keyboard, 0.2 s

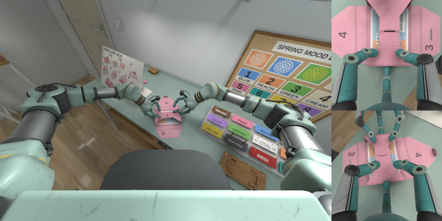R 66 543 428, -70 71 5, 41 35 84, 48, tips 0 -25 147, 22 13 146, -40 23 147. L -58 580 421, 52 85 3, 48 -27 -83, 45, tips 0 31 146, 27 -15 147, -25 -15 146. Base. Head 0 52. Camera 619, 0 79 61, 100 0 0

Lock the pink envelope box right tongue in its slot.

R> d8 r3 L> a4 s1 l5 x1 middle -1 0 0
